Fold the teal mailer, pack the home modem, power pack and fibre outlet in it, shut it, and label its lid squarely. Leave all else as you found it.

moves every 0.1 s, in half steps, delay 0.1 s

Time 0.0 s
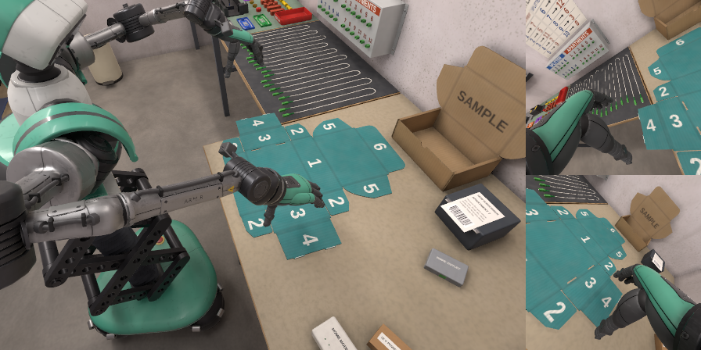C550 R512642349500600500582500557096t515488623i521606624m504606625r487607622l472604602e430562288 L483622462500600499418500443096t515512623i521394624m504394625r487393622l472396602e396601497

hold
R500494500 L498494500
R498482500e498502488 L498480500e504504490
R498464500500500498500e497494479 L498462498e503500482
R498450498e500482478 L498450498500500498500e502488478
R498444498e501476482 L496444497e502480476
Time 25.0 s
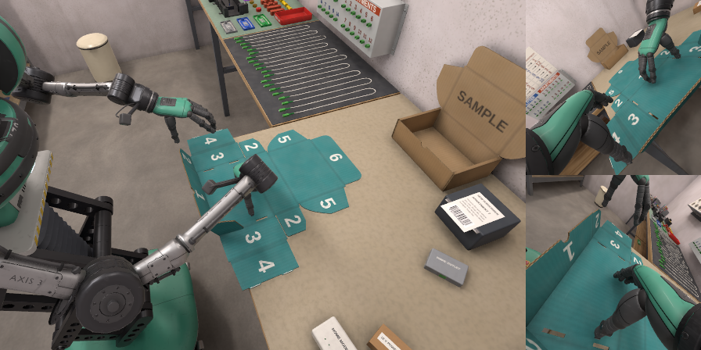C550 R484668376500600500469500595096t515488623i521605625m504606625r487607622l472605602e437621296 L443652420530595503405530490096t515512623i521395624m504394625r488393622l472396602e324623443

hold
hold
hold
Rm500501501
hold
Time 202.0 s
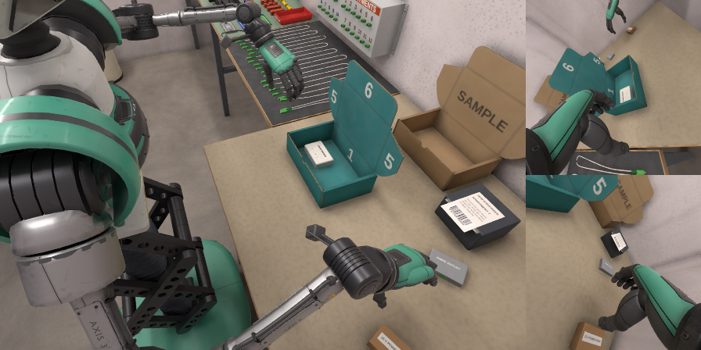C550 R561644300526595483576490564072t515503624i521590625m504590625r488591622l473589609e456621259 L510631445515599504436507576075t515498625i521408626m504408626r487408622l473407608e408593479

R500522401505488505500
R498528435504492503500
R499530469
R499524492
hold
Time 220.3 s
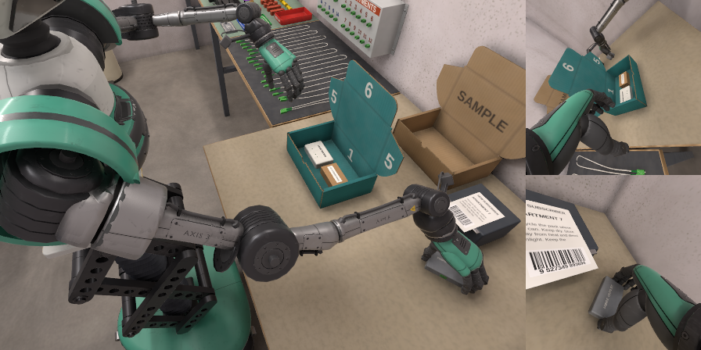C550 R601665325504600497581495442075t515500624i521591625m504591625r487589622l473587609e498611311 L510631445515599504436507576075t515498625i521408626m504408626r487408622l473407608e408593479

R498410500e506492477
R498412500i500492501m499496500r501498500
R500432500
R500464498
hold
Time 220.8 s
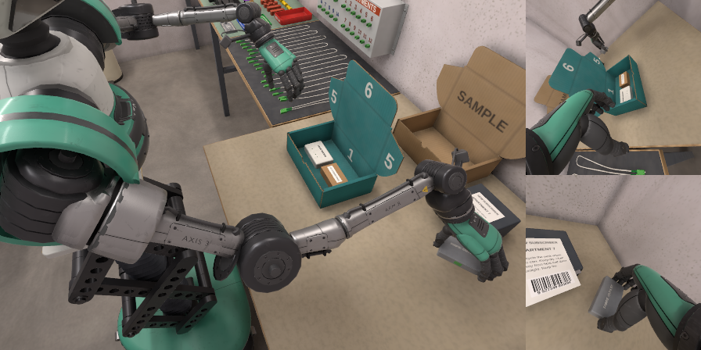C550 R601648325505600497581494442075t515500624i521591626m504591626r487589622l473587609e500609307 L510631445515599504436507576075t515498625i521408626m504408626r487408622l473407608e408593479

R500498500
hold
hold
hold
R483498505500492500500
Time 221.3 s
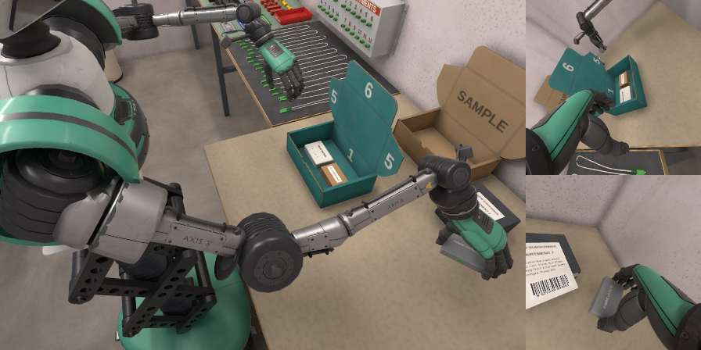C550 R601647325504600497581495442075t515500624i521591626m504591626r487589622l473587609e500608307 L510631445515599504436507576075t515498625i521408626m504408626r487408622l473407608e408593479

R464496512500484500500
R436492522500474500500t499515500
R418488529500466500500
R409486538500460500500
R408486544502460502500
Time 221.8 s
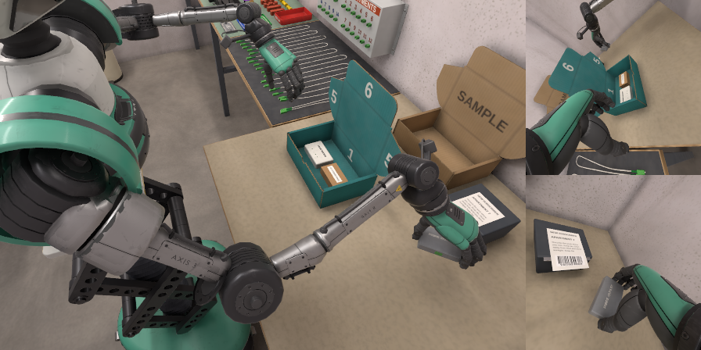C550 R585645331506600498593494463075t515501624i521591626m504591626r487589622l473587609e489620296 L510631445515599504436507576075t515498625i521408626m504408626r487408622l473407608e408593479

R410488552502460502500
R414490557500462502500
R418492566500462502500
R425494573500464502500e481512491
R436494583502468502500
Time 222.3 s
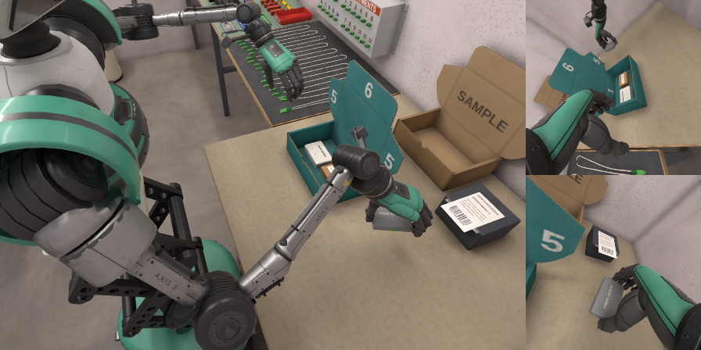C550 R564643346506600499600494496075t515501624i521591626m504591626r487589622l473587609e481626290 L510631445515599504436507576075t515498625i521408626m504408626r487408622l473407608e408593479

R445496588500470500500
R456498596500472500500
R462500599500474500500
R466500600502476502500
R468500600502478500500
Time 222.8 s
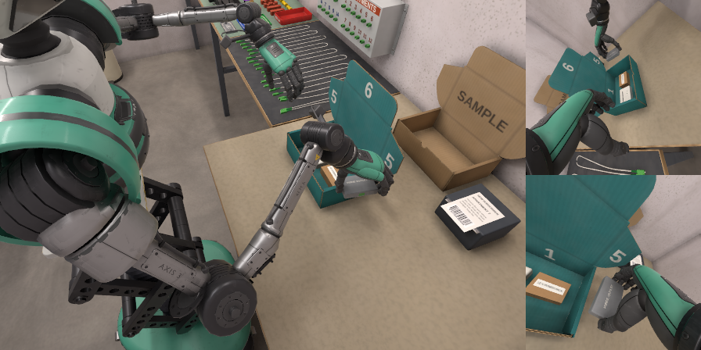C550 R552643370505600501598495519075t515501624i521591626m504591626r487589622l473587609e481628299 L510631445515599504436507576075t515498625i521408626m504408626r487408622l473407608e408593479

R469502602502480500500
R469504602500482500500
R469504602500486500500e512490561
R469506602500490500500e526476551
R474512599e535464546
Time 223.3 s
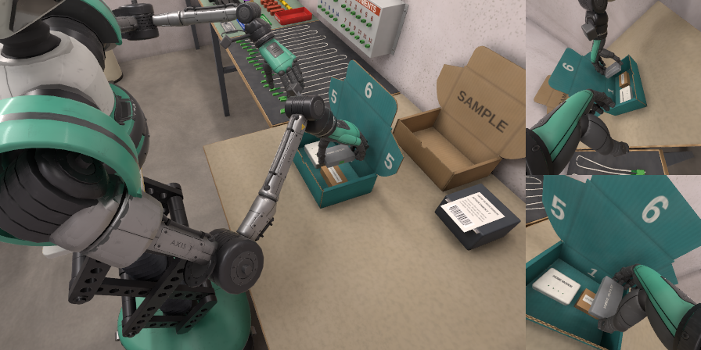C550 R543644399505600501594495534075t515501624i521591626m504591626r487589622l473587609e485625315 L510631445515599504436507576075t515498625i521408626m504408626r487408622l473407608e408593479

R479522594e522470554
R483540578502500500500e500488553
R486554559e487500540
R493558531
R496554512
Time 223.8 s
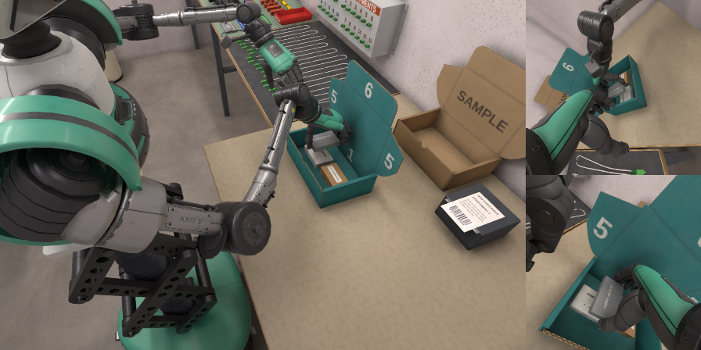C550 R540656415505600501594495534075t515501624i521591626m504591626r487589622l473587609e486621326 L510631445515599504436507576075t515498625i521408626m504408626r487408622l473407608e408593479

R498546500
R500532500t501511501i499494500m500496500
R500518500t500504500i500498500m500499500r500499500
Rt500499500i500501500m500501500r500501500
Rt500499500i500501500m500502500r500502500l500502500
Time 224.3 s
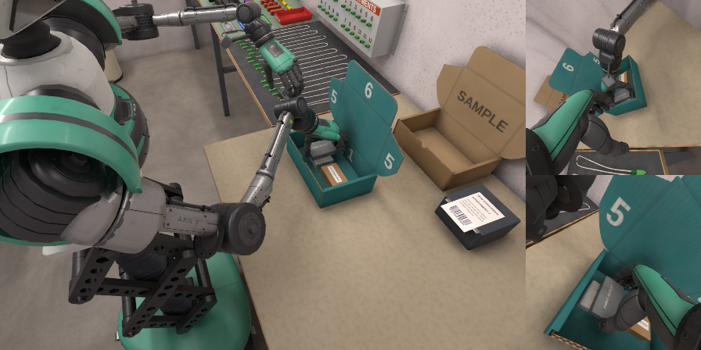C550 R540662415505600502594495534079t515498624i521592626m504593626r487590622l472588609e484623326 L510631445515599504436507576075t515498625i521408626m504408626r487408622l473407608e408593479

Rt500499500i500502500m500502500r500503500l500503500
Rt500498500i500503500m500503500r500503500l500503500
Rt500495500i500506500m500506500r500507500l500505498
Ri500506500m500506500r500508500l500509496
Rl500508497
hold
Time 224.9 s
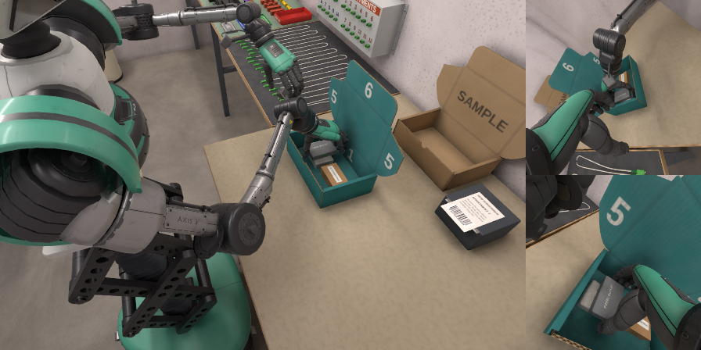C550 R540662415505600502594495534090t515494624i521599625m504599626r487599622l473594607e484623326 L510631445515599504436507576075t515498625i521408626m504408626r487408622l473407608e408593479

Rl499505498
hold
hold
hold
R498496500
R500482500
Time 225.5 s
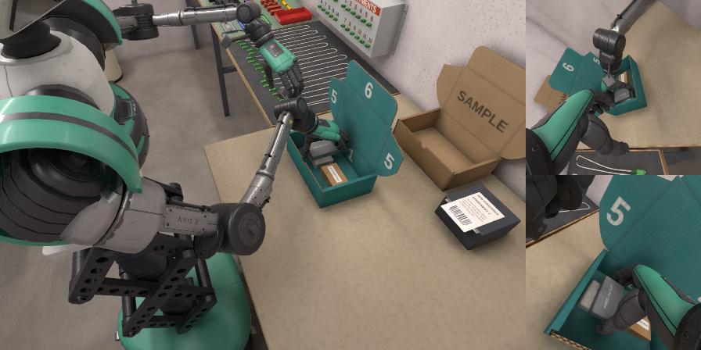C550 R540662415505600502594495534091t515493624i521600625m504600626r487600622l472600605e484623326 L510631445515599504436507576075t515498625i521408626m504408626r487408622l473407608e408593479

R500464498
R499440492
R497426479
R502434460
R512452441
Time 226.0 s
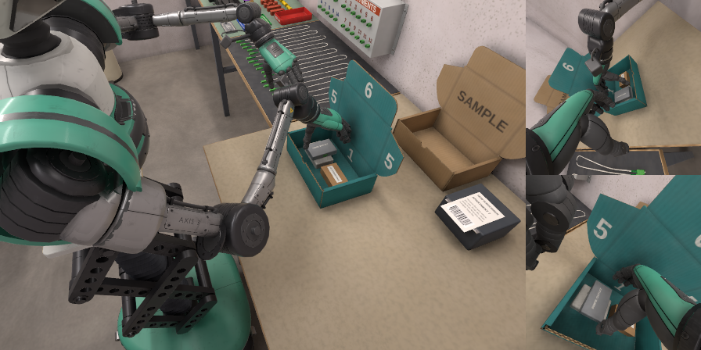C550 R540647409505600502594494534091t515493624i521600625m504600626r487600622l472600605e486622323 L510631445515599504436507576075t515498625i521408626m504408626r487408622l473407608e408593479

R523474421
R532486406e511502423
R535494398
R537494397
R537496399
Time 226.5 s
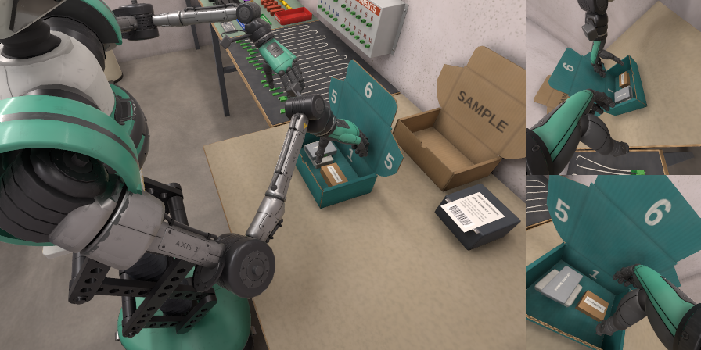C550 R549644385505600502594494534091t515493624i521600625m504600626r487600622l472600605e488623304 L510631445515599504436507576075t515498625i521408626m504408626r487408622l473407608e408593479

R535492398500498500500t500504501i500498500m500498500r500497500l500498501
R527484399498490500500t500507501i500495500m500496500r500495500l500496502
R512476401498478498500t500506500m500496500r500495500l500496502
R494470412497462495500i500496500m500496500r500495500l500496502
R476466423497448495500t500503500i500497500m500496500e481458394
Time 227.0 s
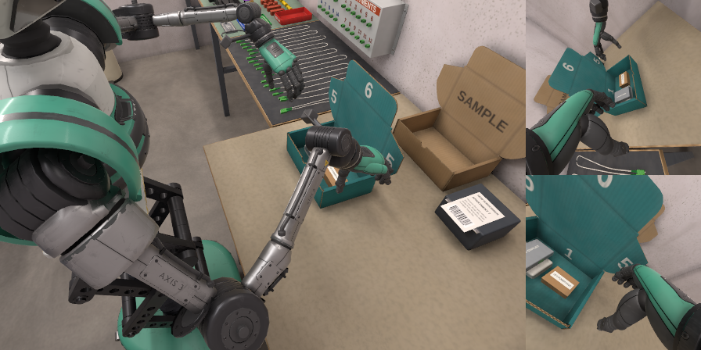C550 R552638361507600502585493552079t515500624i521594626m504595626r487594622l472594607e485619281 L510631445515599504436507576075t515498625i521408626m504408626r487408622l473407608e408593479

R466464438497442495500t500503500m500499500
R464466450497444495500t500501500m500499500
R469474465499454496500t500503500i500499500
R477482478498468498500t500507500i500496500m500497499
R489490490500484500500t500499500i500499500m500498500
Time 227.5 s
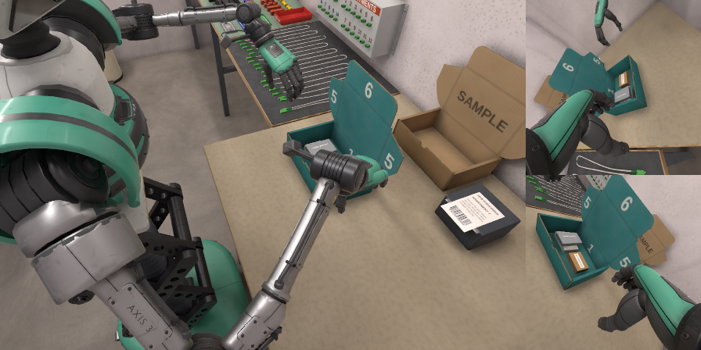C550 R545632351511599503559491580072t515505625i521591626m504593625r487593622l472594608e481608263 L510631445515599504436507576075t515498625i521408626m504408626r487408622l473407608e408593479

R496496497500494500500t500497500i500501500
hold
hold
hold
Re493522515
Re487546532
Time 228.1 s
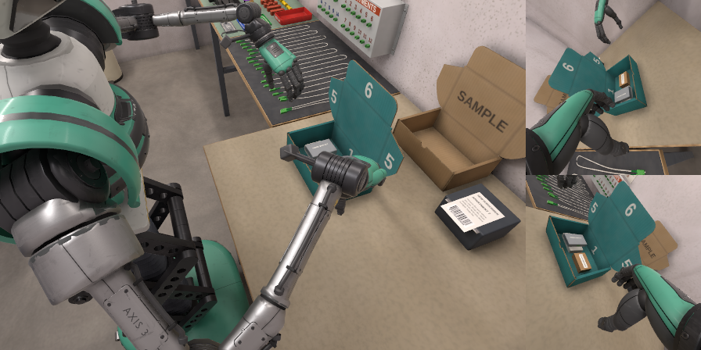C550 R544631350511599503557491581075t515502625i521592626m504592625r487593622l472594608e480609263 L510631445515599504436507576075t515498625i521408626m504408626r487408622l473407608e408593479

Re481558543
Re482558548
Re481554554
Re484546550
hold
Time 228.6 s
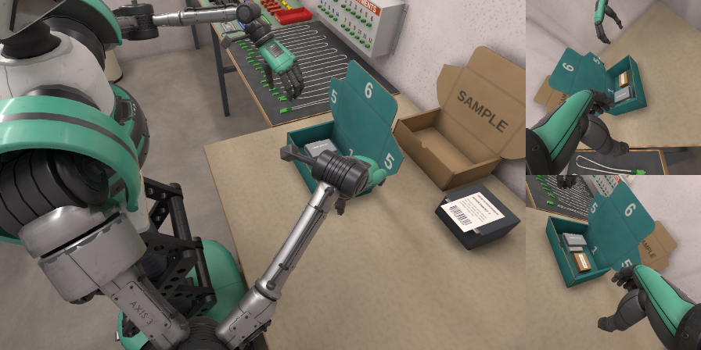C550 R544631350510599503557491582075t515502625i521592626m504592625r487593622l472594608e475623275 L510631445515599504436507576075t515498625i521408626m504408626r487408622l473407608e408593479

hold
hold
hold
L504484487497490493500t500498500i500503500m500504500r501503500l500504501
L508468473494482487500t500492500i500509500m500510500r501509500l500510502
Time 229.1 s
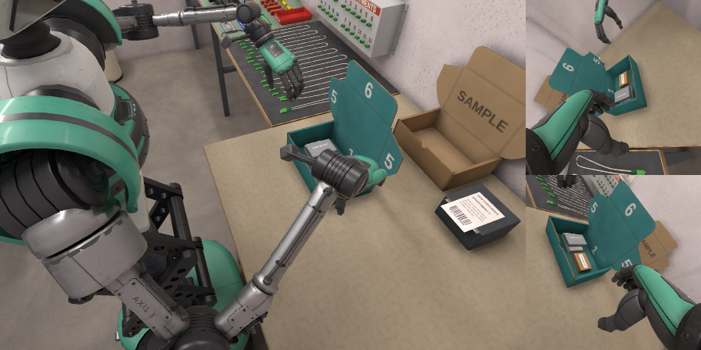C550 R544631350510599503557492582075t515502625i521592626m504592625r487593622l472594608e475624276 L510630444517599503434508575074t515498625i521409626m504409626r487408622l473408608e407593479

L510458463491476482500t500490500i500511500m500512500r500511500l500512501
L513454460491472478500t500490500i500511500m500511500r500511499l499507499
L518448450490464474500t500491500i500504500m500505500r500505499
L524438441487458469500t500498500i500504500m500503500r500503500
L529436436483454465500t500498500
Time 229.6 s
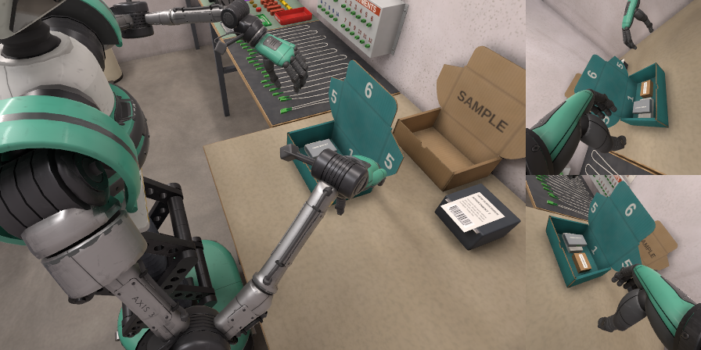C550 R544631351510599503557491581075t515502625i521592626m504592625r487593622l472594608e475624276 L515617433535594503420529552048t515485625i521421626m504422626r488421621l472421609e404593480

L531438434484452463500t500498499i500503499m500502499
L537442437484452463500t500492499i500505499m500502499r500501500
L542446440483450465500t500499500i500499500m500499500
L548450443483450465500i500498500m500499500
L555454446484450463500
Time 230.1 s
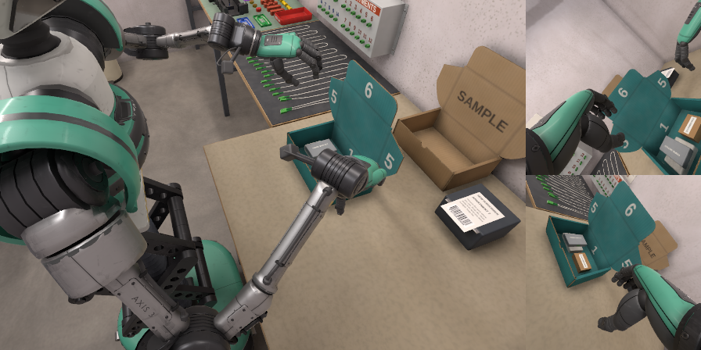C550 R544631351510599503557492581075t515502625i521592626m504592625r487593622l472594608e475624276 L527601416562578512422562506045t515483625i521423625m504423625r488423622l472420609e418611468

L571462451485452465500e596562394
L584468457487454467500e597538392
L595478475492466474500e585514411
L600492496495478483500e567496436
L594512517497488493500e547488463
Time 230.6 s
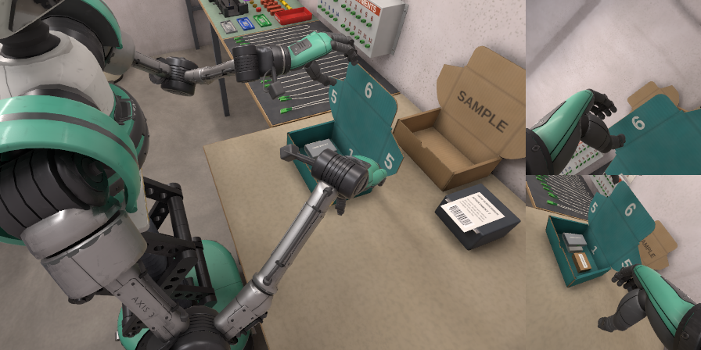C550 R544631350510599503557492581075t515502625i521592626m504592625r487593622l472594608e475624276 L550594410572564525439577478045t515483625i521423625m504423625r488423622l472420609e440619445

L581528525e530486480
L553542521502500498500
L526544512
L509544506503500496500
L504536503503500494500t500496500i500502501m500502501r500503500l500504500
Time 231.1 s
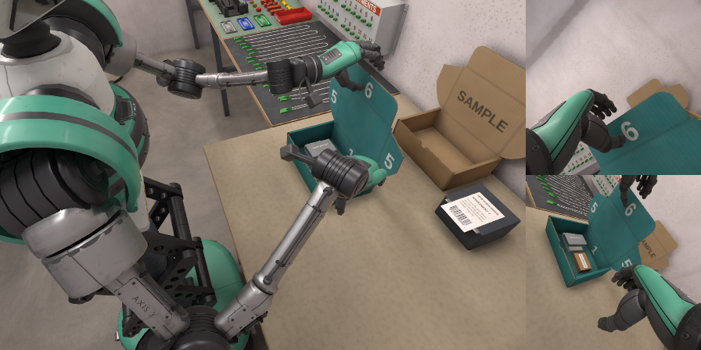C550 R544631350510599503557491581075t515502625i521592626m504592625r487593622l472594608e475624275 L560603413573563526441578479045t515483625i521423625m504423625r488423622l472420609e443619442

L502524500t500494500i500504501m500504501r500505500l500506500
L502510502500500498500i500505500m500505500r500505500l500506500
L500502502t500495500i500507500m500506500r500505500l500506500
L500500502500500498500t500495500i500506500m500506500r500505500l500506500
Lt500495500i500506500m500505500r500505500l500505500
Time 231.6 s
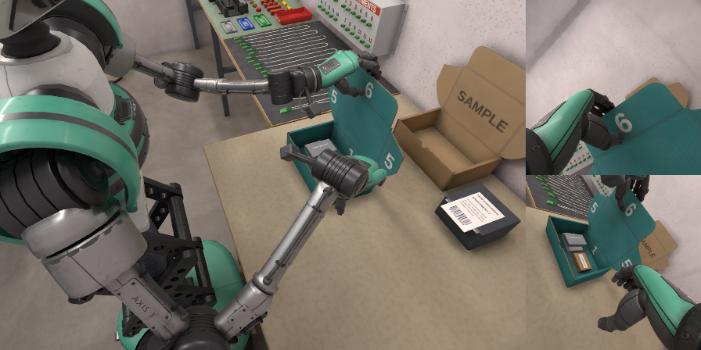C550 R544631350510599503557491581075t515502625i521592626m504592625r487593622l472594608e475624275 L560606414575561527443579479031t515476625i521431626m504431626r488430622l472429609e441620442

L500500500500498498500t500500499i500506500m500506500r500505500l501500500
L500500500500498498500i500506500m500506500r500505500l500499500
L500500500500500498500i500506500m500506500r500505500
L498500500503500496500i500507500m500506500r500505500
L498500500i500501499m500506499r500505500
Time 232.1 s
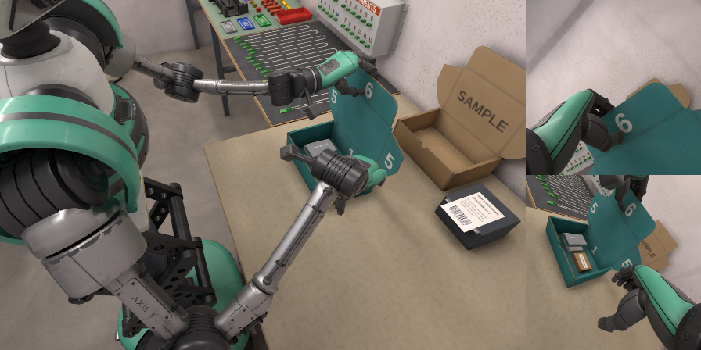C550 R544631350510599503557491581075t515502625i521592626m504592625r487593622l472594608e475624275 L560606414576559528444581480024t515478624i521438626m504440626r488438622l472429609e441621442

L500502500500500498500i500500499m500506499r500505500
L500502500500500498500t500499500m500505500r500505500
L500500500501500496500m500504500r500505500
L500500500m500505500r500501500
L500502500501500496500t501484497i500508498m500502498r500503499l500501500
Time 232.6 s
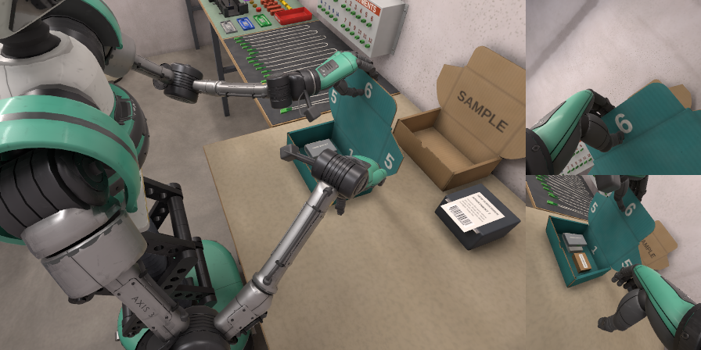C550 R544631350510599503557491581075t515502625i521592626m504592625r487593622l472594608e475624275 L560606414577557528446582480021t515478624i521438625m504447625r487443622l472429609e440621442

L498502500503500494500t503469490i499515494m500505496r501506498l500502500
L492506499507500483500t505459482i499520491m500508494r501507497
L485512495511500469500t504466485m501508496r501508497l501502500e477516504
L479516493512500465500i500516494m501511494l501502500
L475520490511500471500t503472487m501513494l500502500
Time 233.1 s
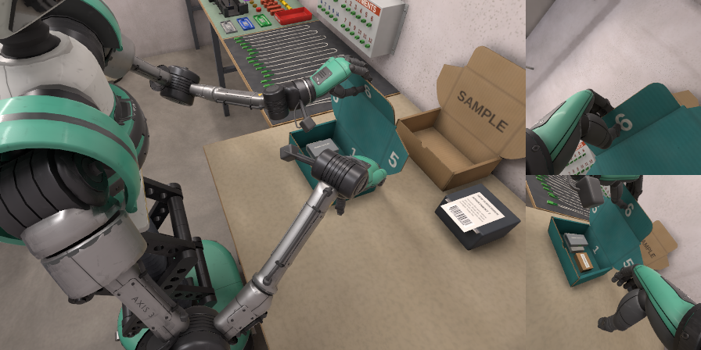C550 R544631350510599503557491581075t515502625i521592626m504592625r487593622l472594608e475624276 L557607413585542531461591486000t516463621i521447622m504449624r488447621l473432609e436624442

L473524490507500481500m501514494r501506497l500502500
L473528490504500488500t503472487i496514495m502514494l500502500
L479536491504500488500t503472486i495515494m501516492l500502500
L485546493504500487500t504472487i496517493m502518491l500502500
L494554499505500485500i498519492m503520490l500502500
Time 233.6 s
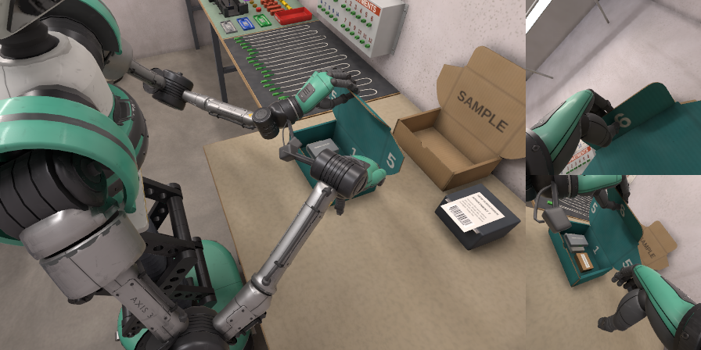C550 R544631350511599503557491581075t515502625i521592626m504592625r487593622l472594608e475624276 L550612410590527533474596491000t515459621i522448624m503449626r488447621l472435609e431627442

L502556502504500487500t503479491i498514494m502514493r500505498
L506546503503500492500t500491496i499504498m500505497r499500500l500499500
L502534502t499498498i500497500m499499500r500497501l500498500
L496528501t499498498i500497500m499499500r500496501l500497500
L491526503497500504500t500500499i500498500m500500499r500497500l500497500
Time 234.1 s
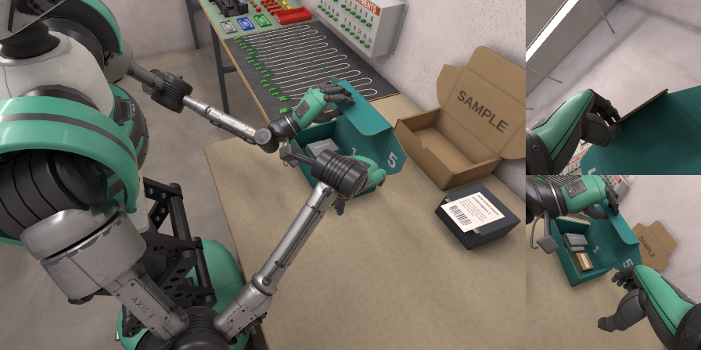C550 R544631350510599503557491581075t515502625i521592626m504592625r487593622l472594608e475624275 L550619410592520534481598494005t515463622i522444625m503443628r488445621l472434609e430628441

L487524504497500504500t500500499i499500499m500502498r500497500l500497500
L485522504497500506500t500505500i499497499m500499497r500492500l500494500
L487522506t500515502i500490499m500488498r500485500l500490500
L489520504497500506500t500523502i499482499m501487497r500483500l500485500
L491518503496500510500t500521502i499478499m501484496l500485500
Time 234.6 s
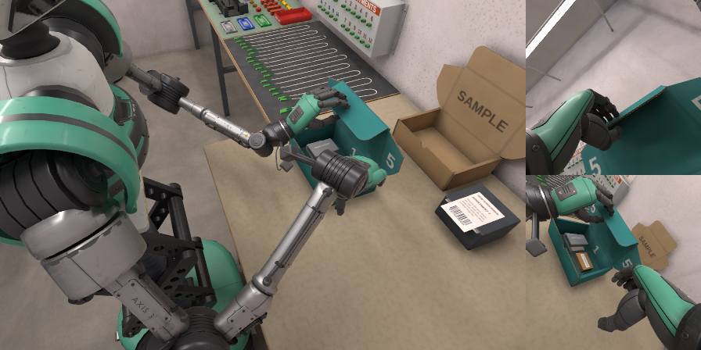C550 R544631350510599503557491581075t515502625i521592626m504592625r487593622l472594608e475624275 L546624410592523533478597493041t515481623i522425625m503425626r488427621l472418609e427629442

L492518501494498513500t500511501i498483498m502486495r500490500l500492500
L496520501491498521500t500502501i498490499m502490496r500494500l500499500
L500522502489498531500i500502501r500497500l500503500
L503522505488500535500i501507502m500503502l500504500
L507522505486500534500i501509502m499507504r499504500e500498502
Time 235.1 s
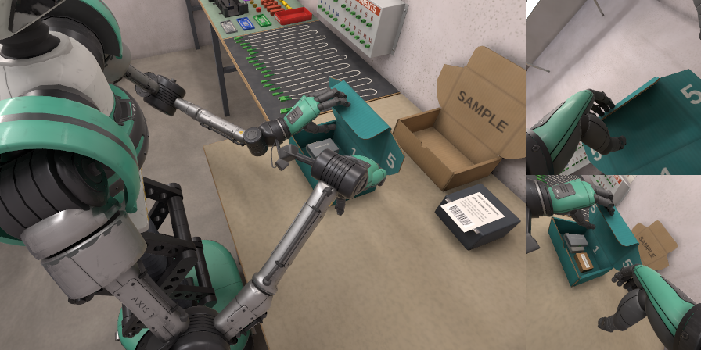C550 R544631350511599503557491581075t515502625i521592626m504592625r487593622l472594608e475624276 L545629410585542531460591486059t515486624i521413625m505413622r488416621l472416609e424631441

L509520506489500531500i501510501m499508503r499505500l500502500
L507514505492500523500i500509500m500509502
L494498499496500510500i500507500m500508501r500501500
L481480493500500498500m500506500
L477464492503500492500i500499500
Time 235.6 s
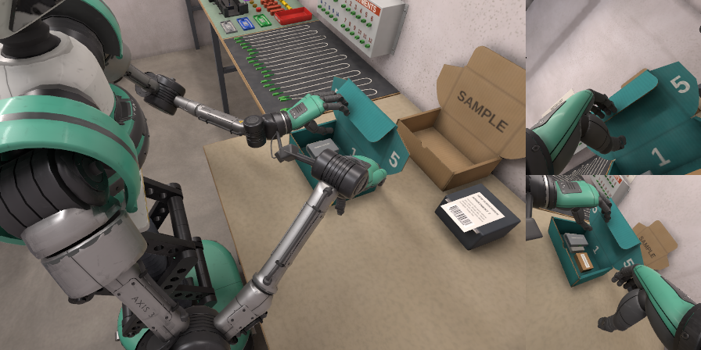C550 R544631350510599503557491581075t515502625i521592626m504592625r487593622l472594608e475624275 L544630409579554529449584482048t515486625i521425626m504421626r487420621l472418609e424630442

L479454493504500490500i500496500
L483450493
L483450493501500496500i500497500
L483454493i500499500
L483464493m500500499
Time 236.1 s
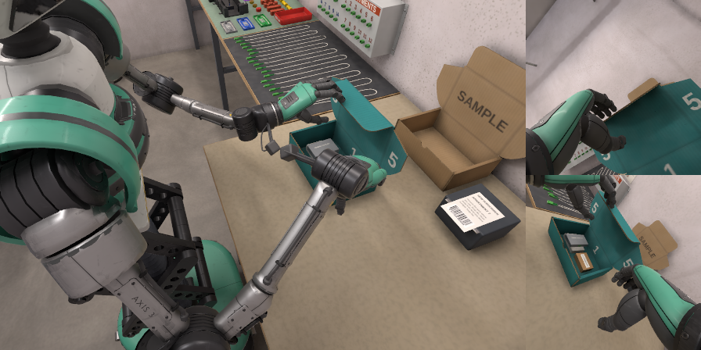C550 R544631350510599503557491581075t515502625i521592626m504592625r487593622l472594608e475624276 L539618408582550529453587483049t515486625i521421626m504423626r487420621l472418609e422630443

L488478496m500498500
Lm500497500
hold
hold
hold
